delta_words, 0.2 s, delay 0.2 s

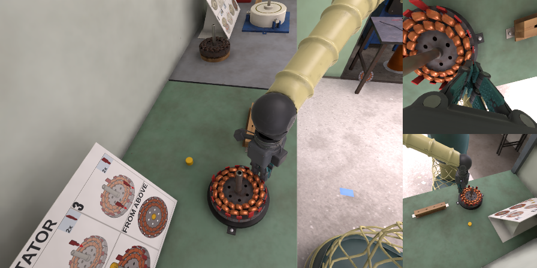R 119 559 318, 1 100 0, 75 -1 66, 2. Camera 640, -7 76 64, 100 9 0

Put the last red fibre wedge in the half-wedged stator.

R down 7 tipaway 0 close 2
